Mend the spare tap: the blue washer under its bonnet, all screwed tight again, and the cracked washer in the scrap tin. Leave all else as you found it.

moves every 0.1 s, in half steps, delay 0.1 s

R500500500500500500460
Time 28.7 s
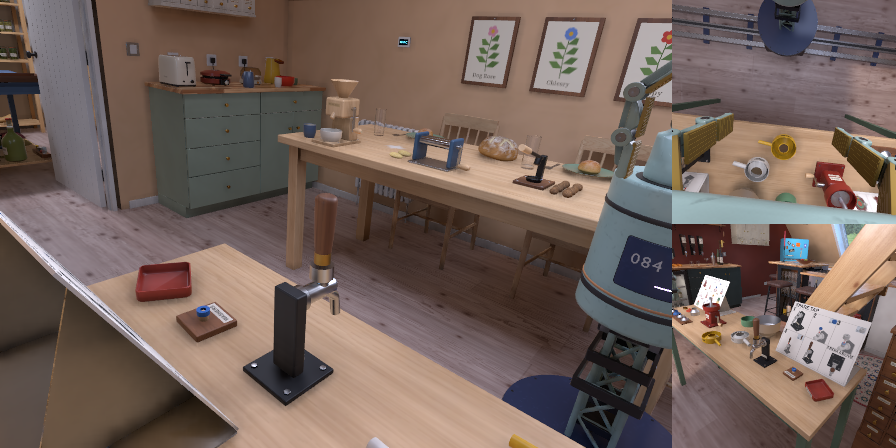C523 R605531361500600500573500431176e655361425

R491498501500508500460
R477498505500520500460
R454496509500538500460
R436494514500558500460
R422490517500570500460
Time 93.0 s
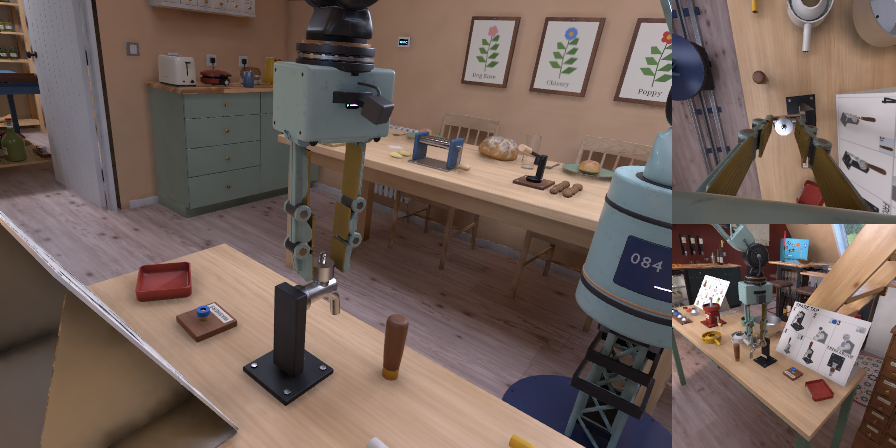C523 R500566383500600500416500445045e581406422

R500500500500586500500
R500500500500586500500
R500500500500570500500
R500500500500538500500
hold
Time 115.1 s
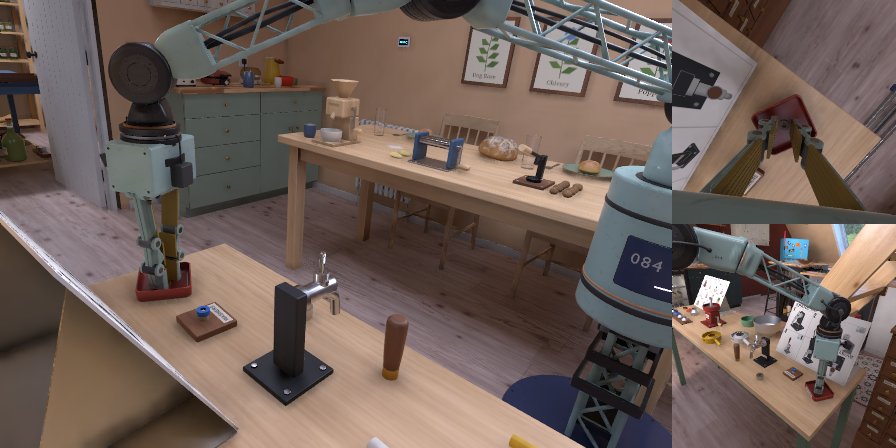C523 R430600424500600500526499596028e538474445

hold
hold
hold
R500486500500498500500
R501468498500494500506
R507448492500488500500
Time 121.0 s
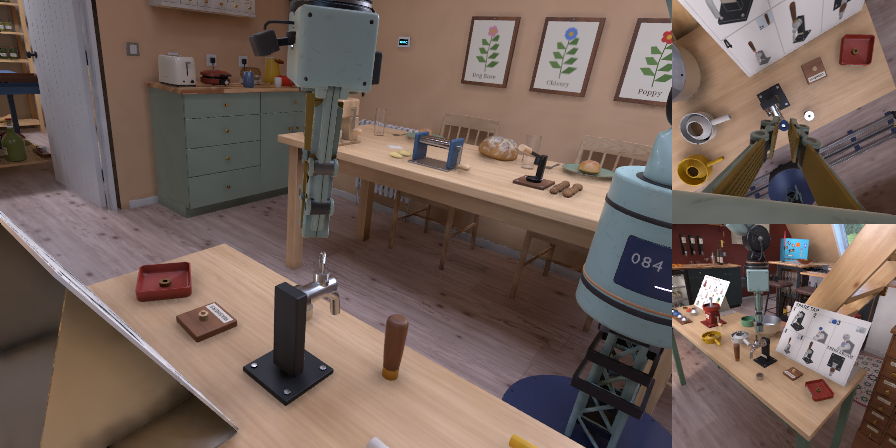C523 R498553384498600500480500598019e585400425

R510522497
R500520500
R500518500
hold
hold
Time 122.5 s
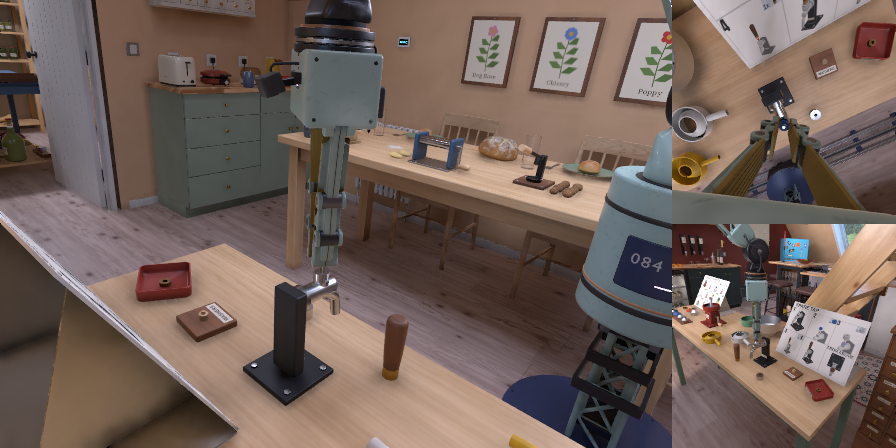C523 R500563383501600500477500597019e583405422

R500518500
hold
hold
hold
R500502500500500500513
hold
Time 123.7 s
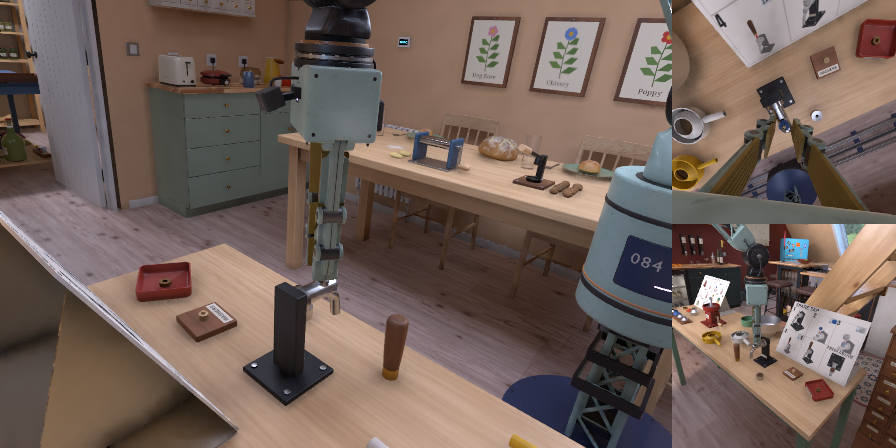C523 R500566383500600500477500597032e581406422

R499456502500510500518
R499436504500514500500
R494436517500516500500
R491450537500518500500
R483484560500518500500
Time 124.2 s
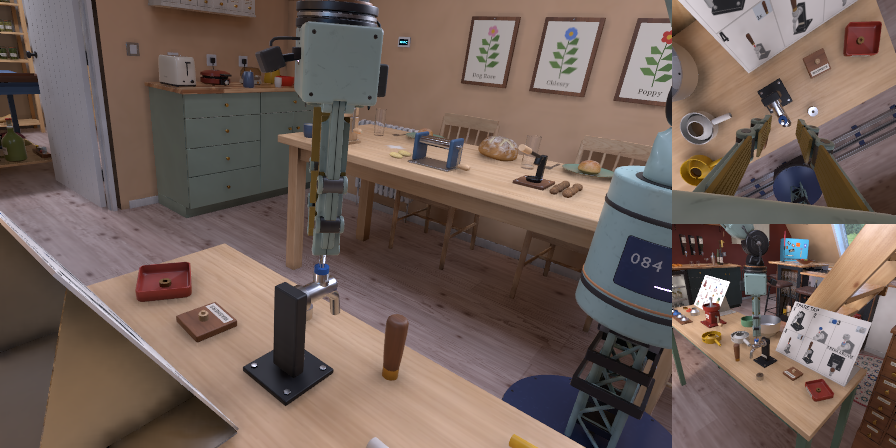C523 R499555384500600500486500599050e586400425

R480516580501518498500
R477554585501518498500
R479586579500518500500
R484608558502518501500
R490618535502516501500
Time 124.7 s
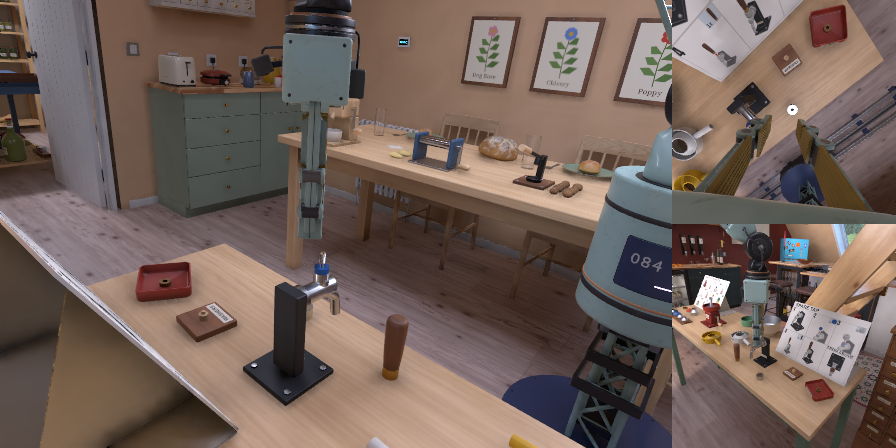C523 R494562403501600499502501600050e580402434

R495608513502512501500
R501584504501506503500
R502554501
R501536498
R500524500
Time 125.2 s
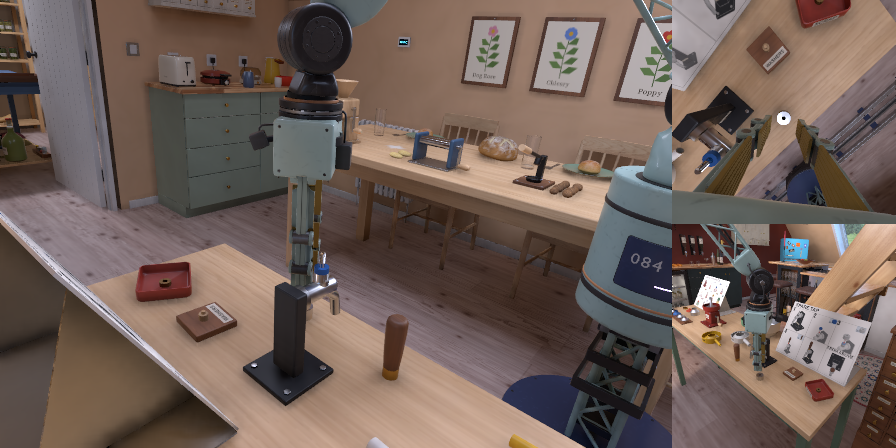C523 R493585407501600500511500599050e569415433

R500512500
hold
hold
R500500500500502500500
R500502500
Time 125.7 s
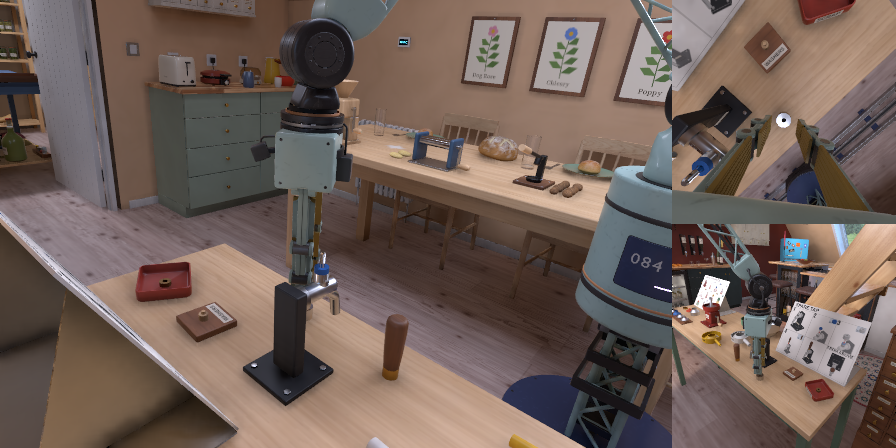C523 R493589407500600500511500599050e568416433

R500514500
R499530497
R499544497
R500548500
R502540501
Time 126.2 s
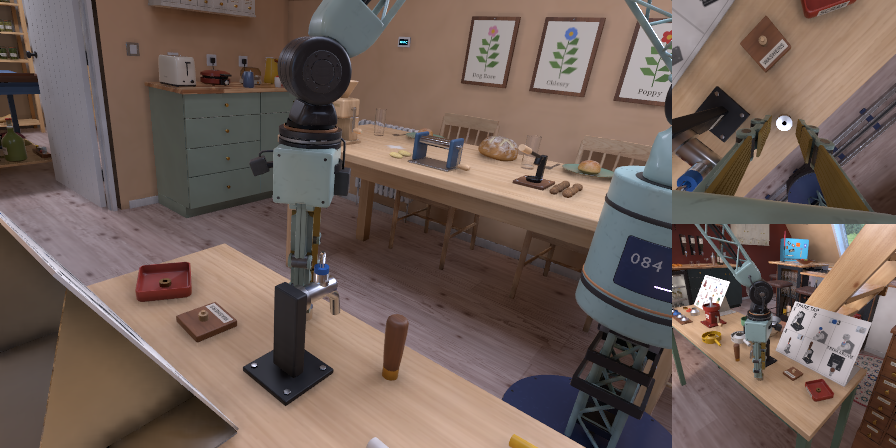C523 R493595407501600500512500599050e566420432

R500526500
R500512500
hold
hold
R500498500500500500460
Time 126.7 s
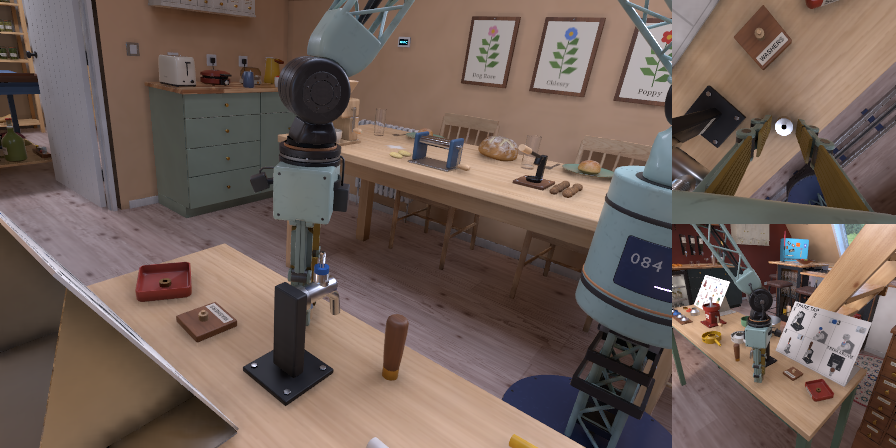C523 R493600407500600500512500599050e563424431

R500500500500500500460
R500500500500500500460
hold
R500500500500500500460
hold
hold
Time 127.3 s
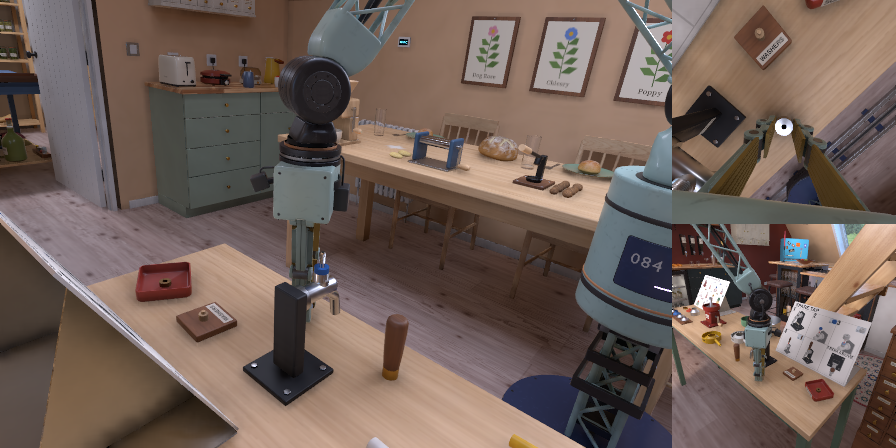C523 R493600407500600500512500599033e564424431

hold
R500484500500496500500
R500466500500494500500
R501432498500490500500
R502406494500488500500
R505380487501486498500
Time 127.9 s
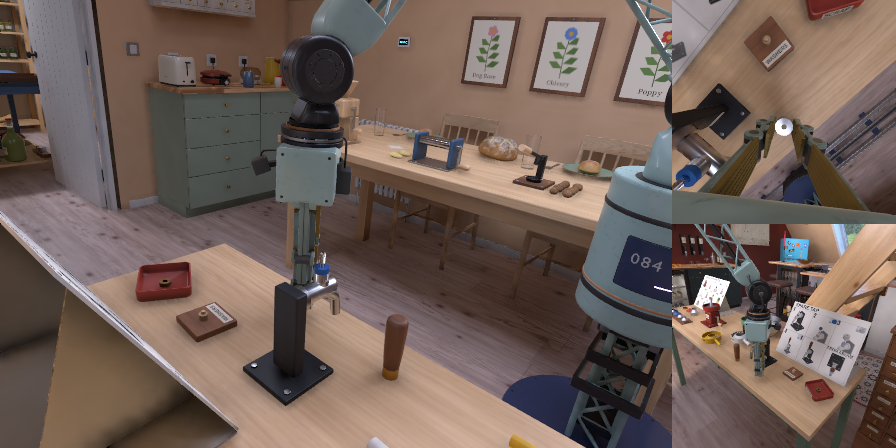C523 R493591407499600499506501600032e567419432

R505370479501484498500
R509370463501484498500
R513376450501484498500
R518396430503484499500
R521420421501486498500
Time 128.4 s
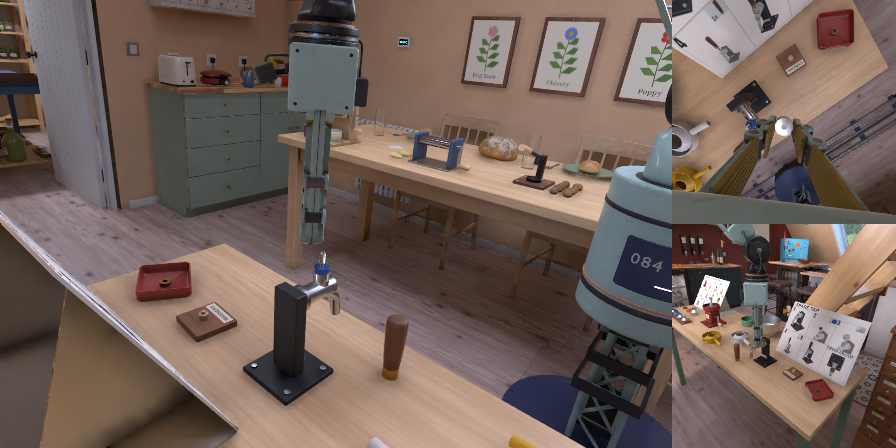C523 R496559398499600500493500600032e581402433

R521458421501486498500
R516494436499484497500
R508524458499486497500
R504536482498488499500
R501536496497492501500
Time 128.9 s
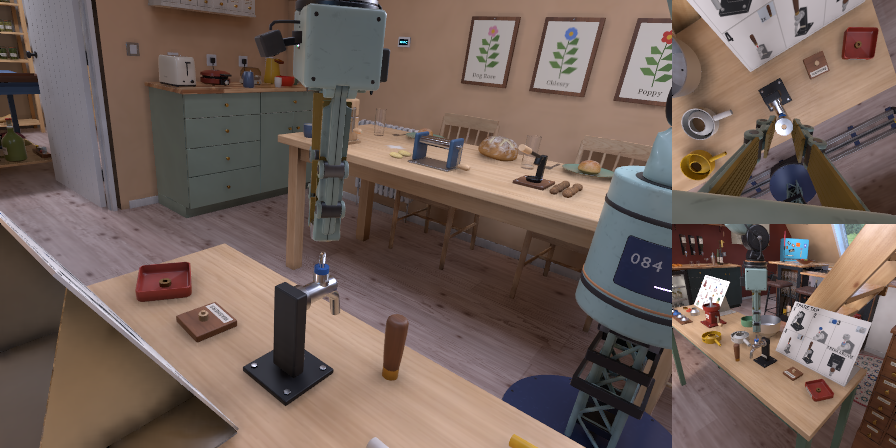C523 R500552383500600501481499598032e587400424

R500530500
R502526501
R500524500
R500514500
hold
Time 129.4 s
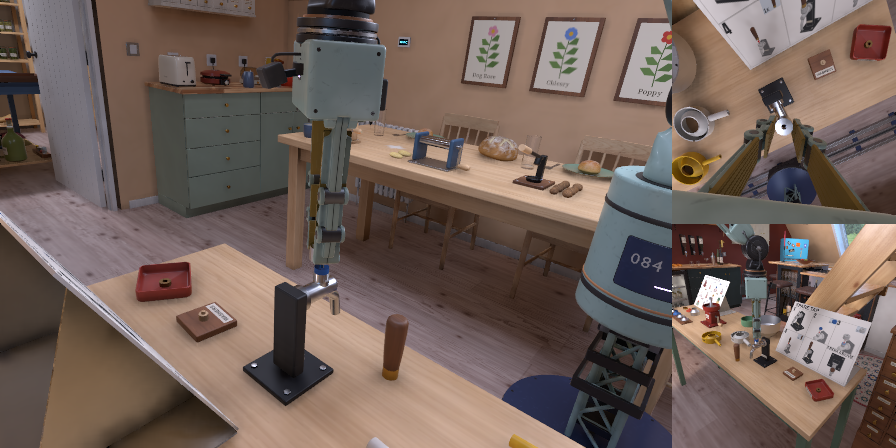C523 R500561383500600500477500597032e584403423

hold
R500500500
R500502500
R500506500
R500508500
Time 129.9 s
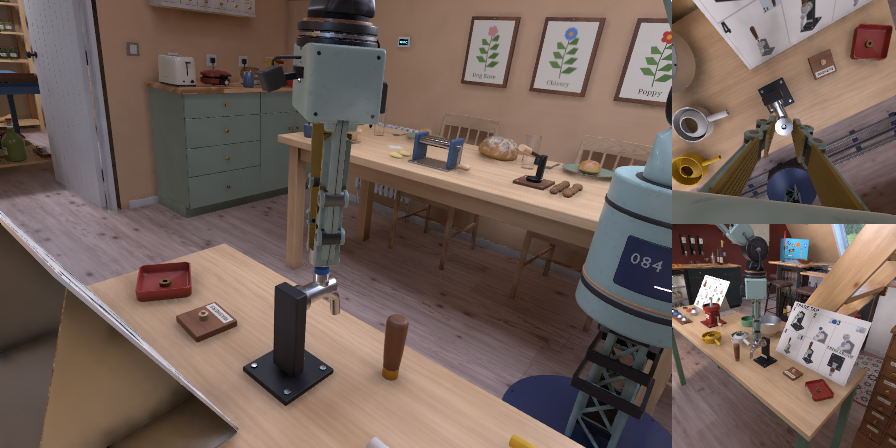C523 R500561383500600500478500597032e584403423

R500516500
R500520500
R500520500
R500516500
hold
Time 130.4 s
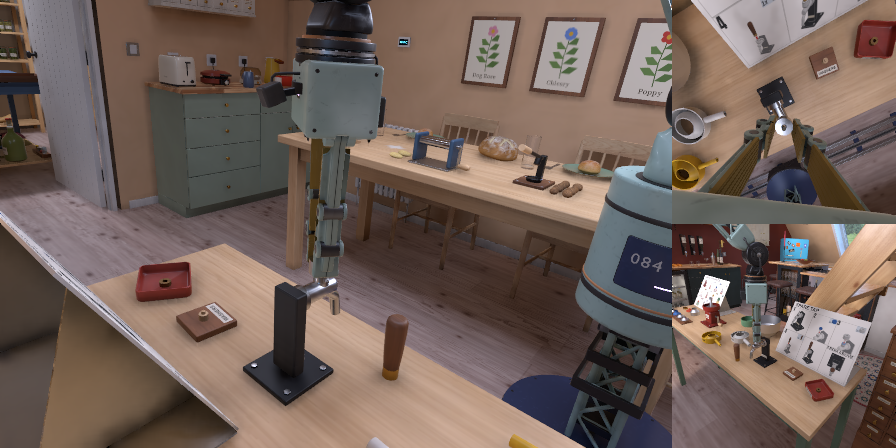C523 R500566383500600500478500597033e582405422

hold
hold
R500502500500534500500
R500502500500570500500
R500502500500586500500
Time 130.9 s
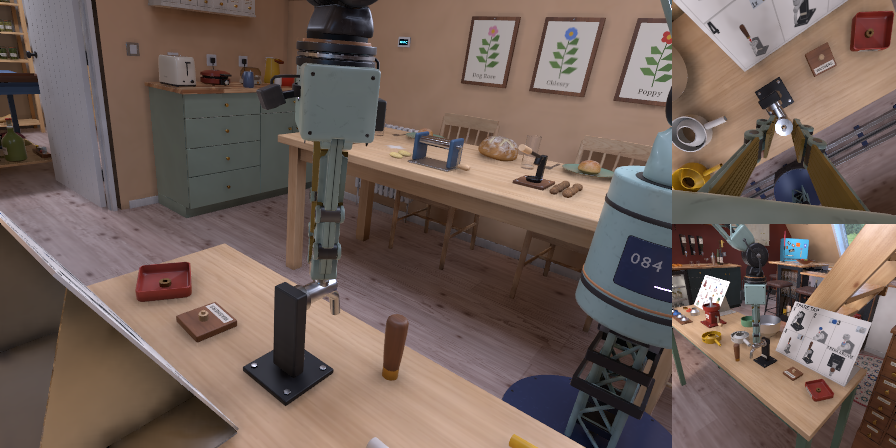C523 R500566383500600500485500599032e582406422

R500502500500586500500
R500502500500586500500
R500502500500588500500
R500502500500588500500
R500502500500586500500
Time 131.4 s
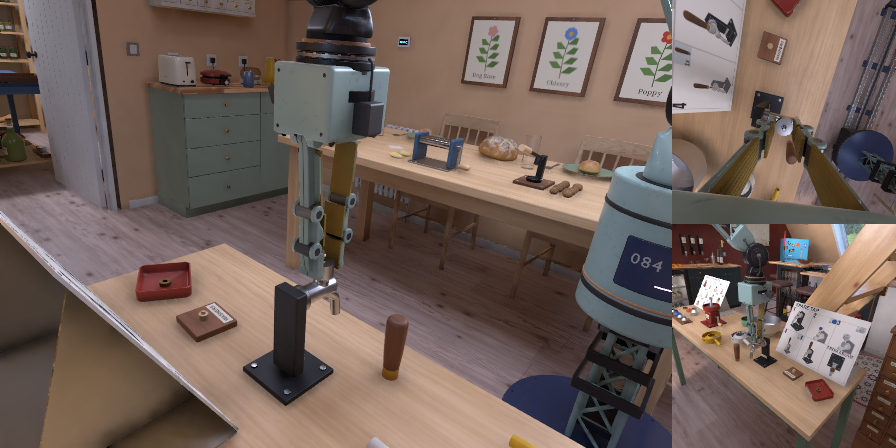C523 R500566383500600500566500575032e582406422

R501502498500586500500
R501502498500586500500
R501502498500586500500
R500502500499586502500
R500502500499588502500
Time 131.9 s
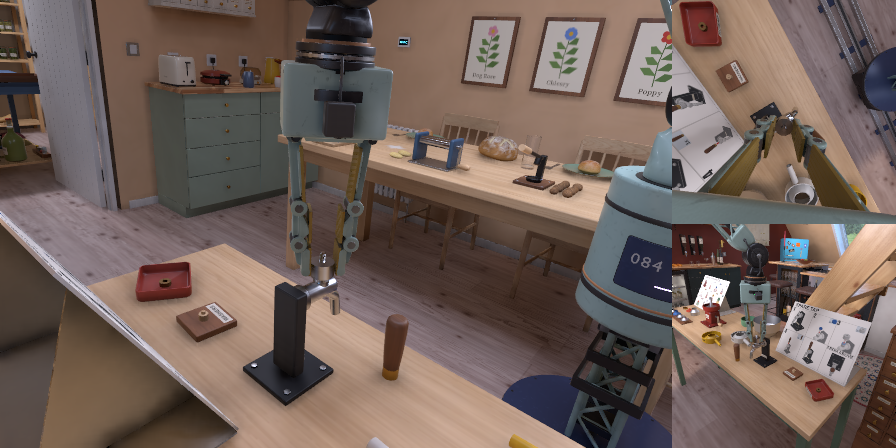C523 R500566383500600501600500508032e582406421

R500502500498588499500
R501502498498586499500
R501502498500586500500
R499502497500586500500
R498502499500588500500
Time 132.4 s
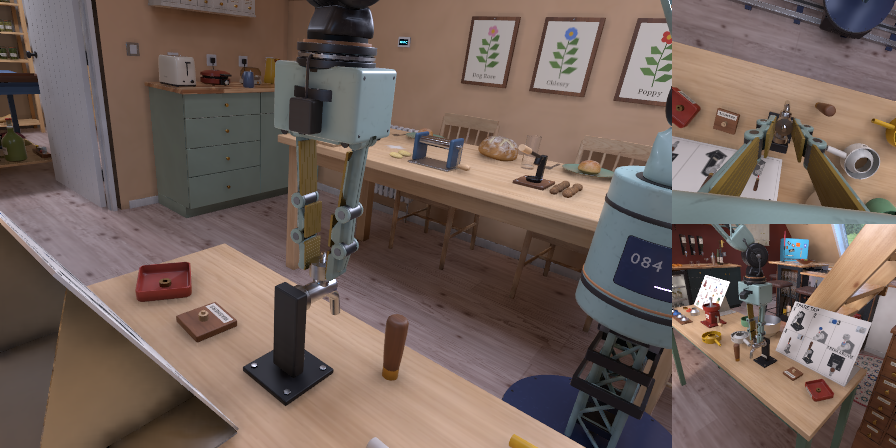C523 R500566383500600500576500435032e582406422

R498502499500588500500
R498502499500586500500
R498502499500586500500
R498502499500586500500
R498502499500586500500
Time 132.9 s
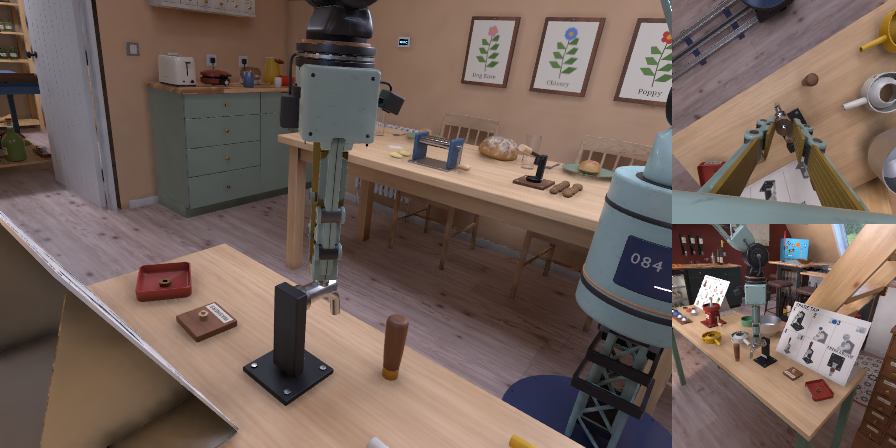C523 R500566383500600500516500401032e582406422

R498502499499588502500
R498502499499588502500
R498502499500586500500
R498502499500586500500
R498502499500588500500
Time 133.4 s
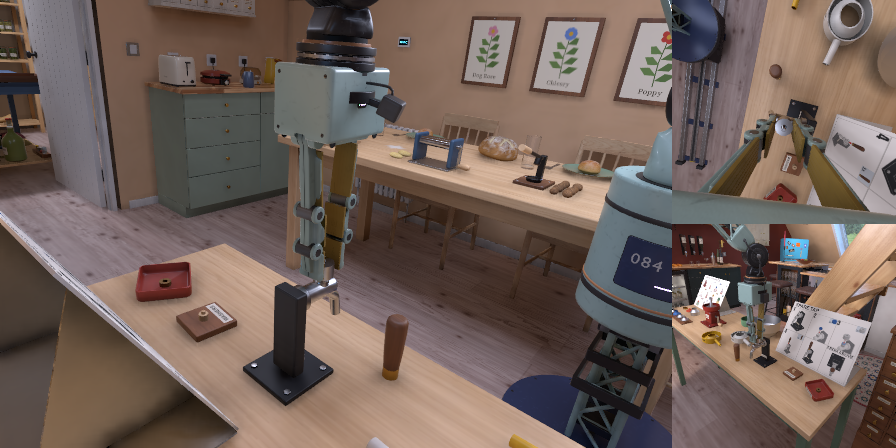C523 R500566383500600500435500424032e582406421

R498502499500588500500
R500502500500586500500
R500502500500584500500
R500502500500558500500
R499502502500526500500
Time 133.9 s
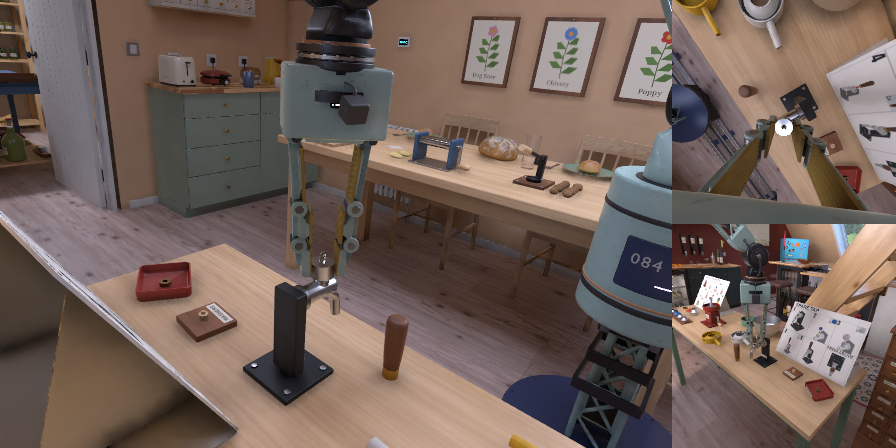C523 R500566383500600500401500490032e582406421

hold
hold
R500502500500498500513
hold
hold
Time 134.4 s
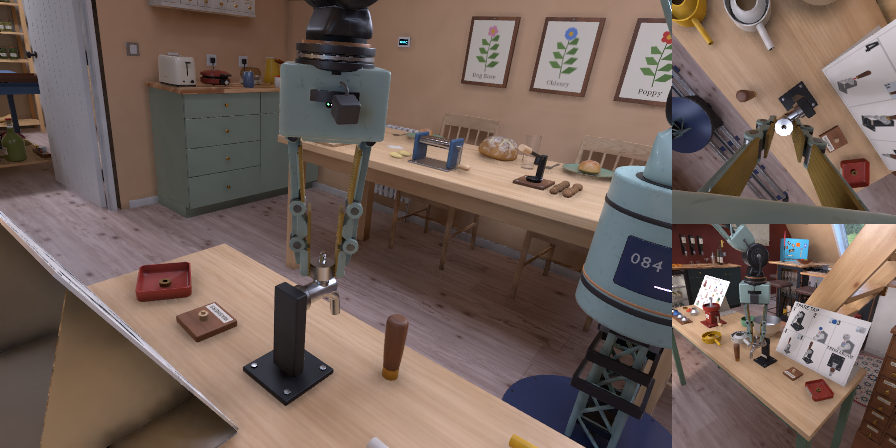C523 R500567383500600500400500495037e581406421

hold
R500498500500498500500
R500500500500474500500
R500500500500440500500
R500500500500420500500
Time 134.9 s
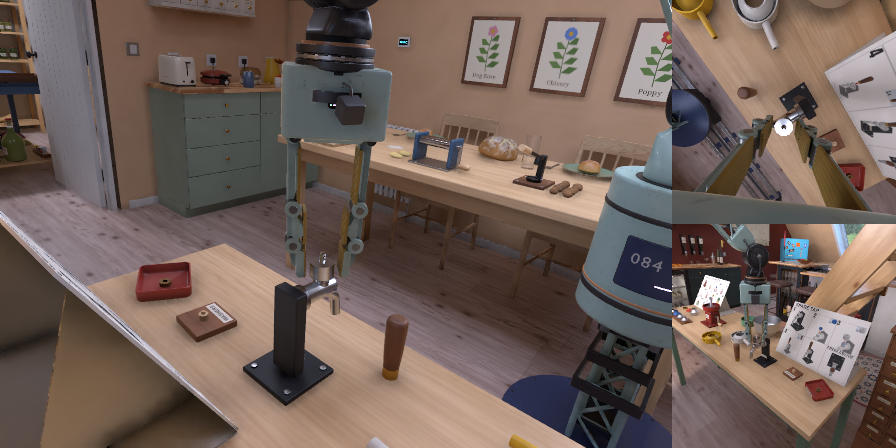C523 R500567383500600500402500482045e581406421

R500500500500416500500
R500500500500416500500
R500500500500416500500
R500500500500416500500
R500500500500416500500
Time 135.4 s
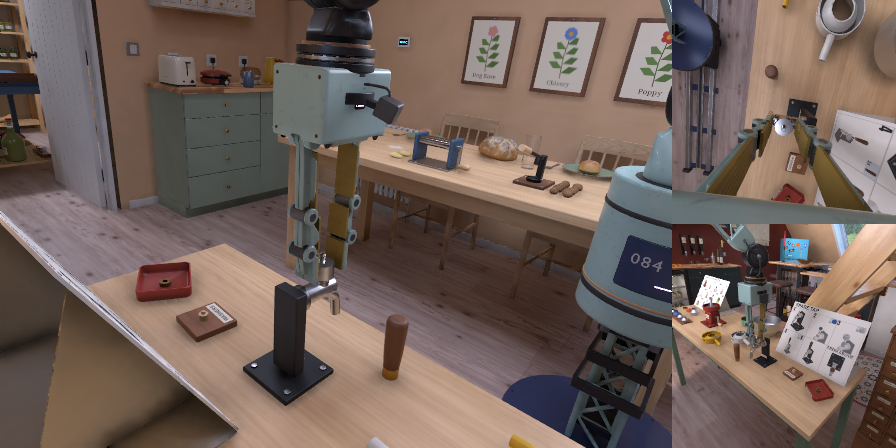C523 R500567383500600500441500419045e582406421

R500500500500416500500
R500500500500416500500
R500500500500416500500
R500500500500416500500
R500500500500416500500
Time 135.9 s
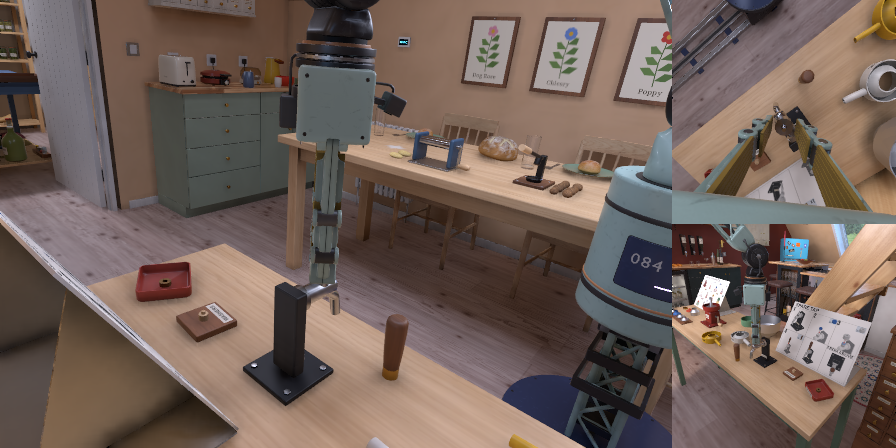C523 R500567383500600500513500401045e582406422

R500498500500416500500
R500500500500416500500
R500500500500416500500
R500500500500416500500
R500500500500416500500
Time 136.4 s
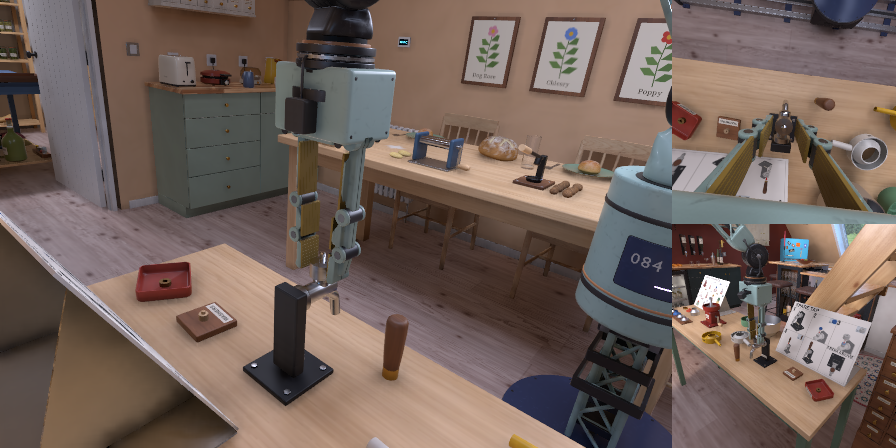C523 R500566383500600500573500431045e582406422

R500500500500416500500
R500500500500416500500
R500500500500416500500
R500500500500416500500
R500500500500416500500
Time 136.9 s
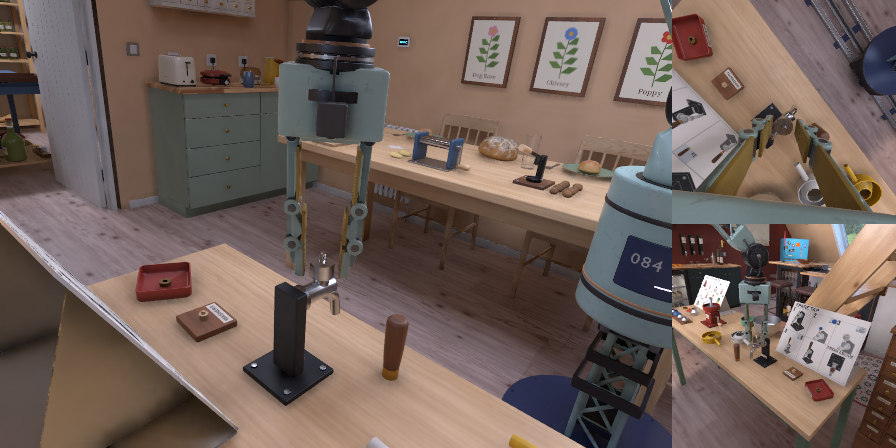C523 R500566383500600500600500508045e581406422

R500500500500416500500
R500500500500416500500
R500500500500416500500
R500500500500416500500
R500498500500416500500
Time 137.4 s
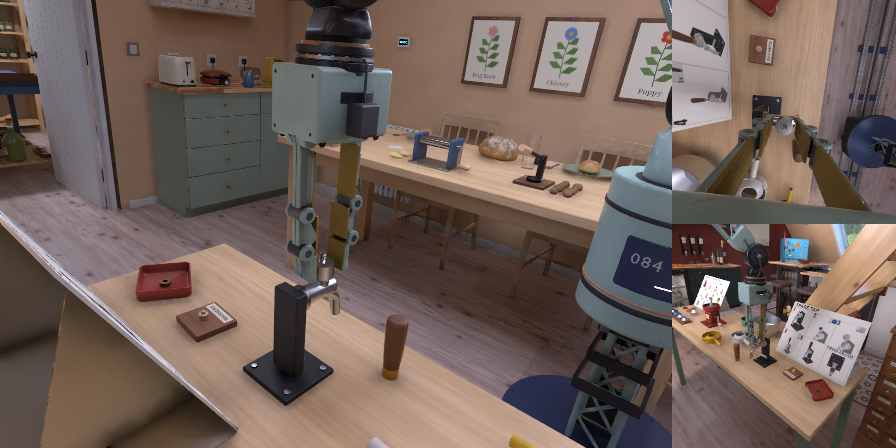C523 R500566383500600500567500575045e581406422

R500500500500416500500
R500500500500418500500
R500500500500442500500
hold
hold
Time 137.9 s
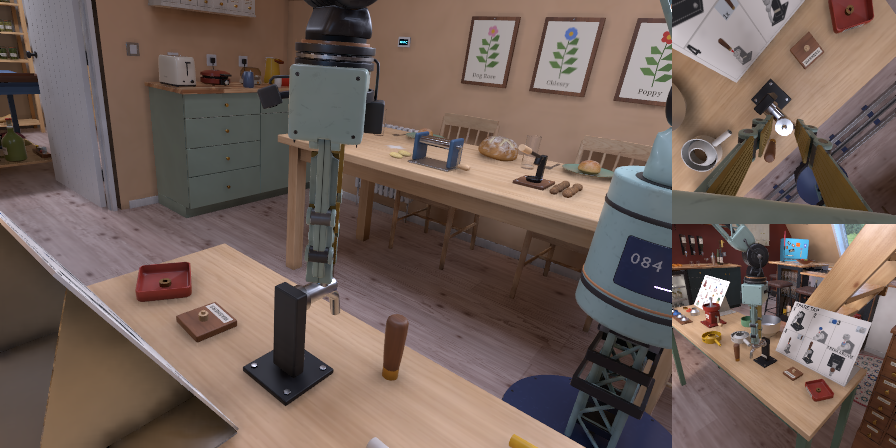C523 R500566383500600500509500600045e581406421

R500500500500502500460
R500500500500500500460
R500500500500500500460
R500500500500500500460
R500500500500500500490
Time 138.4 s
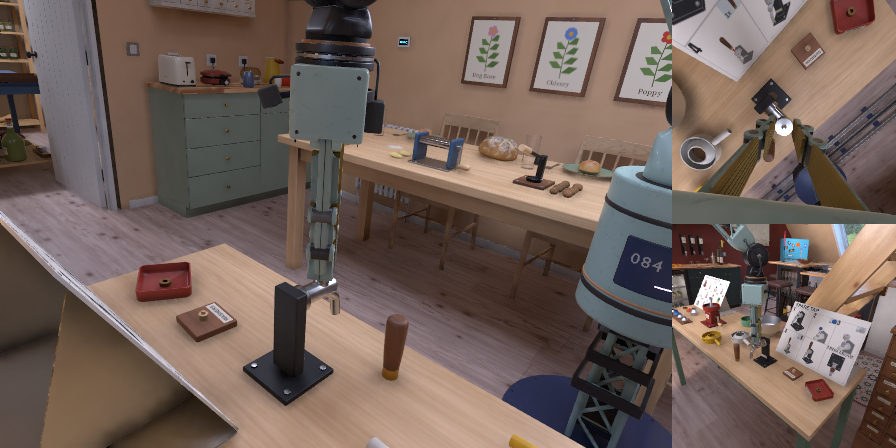C523 R500566383500600500509500600033e581406421

R500500500500500500490
R500500500500502500490
R500500500500528500500
R500500500500562500500
R500500500500582500500
R500500500500588500500
